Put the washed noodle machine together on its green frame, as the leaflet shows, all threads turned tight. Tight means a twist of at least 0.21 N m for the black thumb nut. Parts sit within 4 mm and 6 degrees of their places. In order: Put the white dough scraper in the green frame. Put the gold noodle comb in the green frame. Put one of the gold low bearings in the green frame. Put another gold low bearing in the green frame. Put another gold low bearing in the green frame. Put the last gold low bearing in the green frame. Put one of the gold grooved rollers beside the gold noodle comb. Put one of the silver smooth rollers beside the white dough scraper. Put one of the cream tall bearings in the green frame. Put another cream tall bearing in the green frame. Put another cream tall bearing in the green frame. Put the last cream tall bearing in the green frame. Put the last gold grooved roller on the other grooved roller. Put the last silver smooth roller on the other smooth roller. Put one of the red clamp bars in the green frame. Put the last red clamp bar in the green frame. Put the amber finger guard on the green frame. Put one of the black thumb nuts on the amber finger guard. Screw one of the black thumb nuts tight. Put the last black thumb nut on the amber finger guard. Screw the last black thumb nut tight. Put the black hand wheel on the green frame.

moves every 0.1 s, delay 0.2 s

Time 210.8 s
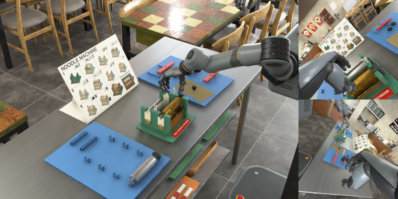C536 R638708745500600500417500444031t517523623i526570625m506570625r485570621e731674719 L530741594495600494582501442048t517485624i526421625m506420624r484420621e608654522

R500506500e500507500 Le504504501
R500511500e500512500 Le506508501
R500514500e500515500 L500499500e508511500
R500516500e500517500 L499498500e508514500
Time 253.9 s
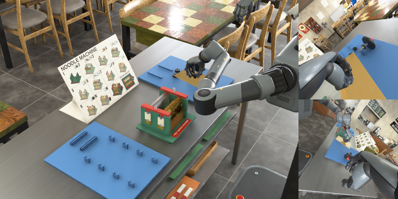C536 R638724745500600500417500444031t517523623i526570625m506570625r485570621e731690719 L564762663501600500570500428014t517467622i525437624m506435624r486440621e561730557

L487465480500511500500
L481481470500517500500
L479490466500519500500
L479493466500519500500
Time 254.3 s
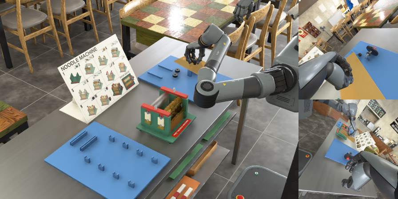C536 R638724746500600500417500444031t517523623i526570625m506570625r485570621e731690719 L562741659500600500562500422014t516466622i525437624m506434625r486441621e561720552

L479495466500519500500
L479495467500519500500
L479494467500518500500
L479494466500518500500
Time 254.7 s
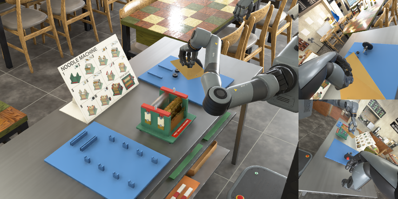C536 R638724745500600500417500444031t517523623i526570625m506570625r485570621e731690719 L552738643500600500537500407014t517466622i525437624m506434625r486441621e569714533

L479495466500519500500
L479495467499519500500
L479494467499519500500e504497496
L479494466499519499500e501499499
